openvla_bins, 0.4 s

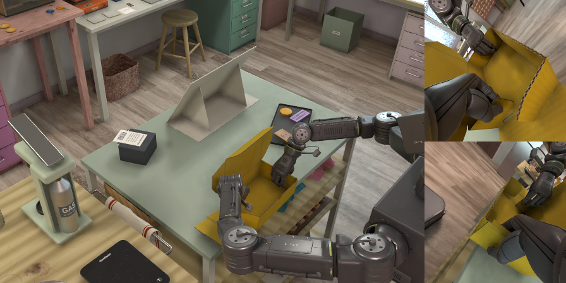R 264 154 1738, 5 74 67, -70 50 -51, 4, tips 13 32 103, 18 48 104, 3 50 104, -10 52 101, -22 51 92. L 86 216 1624, -21 69 69, -57 49 -66, 0, tips 12 -32 103, 18 -42 105, 4 -41 105, -10 -39 101, -23 -42 91. Base. Camera 2027, 1 -78 -62

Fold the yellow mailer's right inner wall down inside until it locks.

128 132 131 137 133 124 0 127 121 132 128 131 130 128 129 129 129 129 129 128 128 128 128 128 128 128 128 128 0 128 128 128 128 128 128 128 128 128 128 128 128 128 128 128 128 128 128
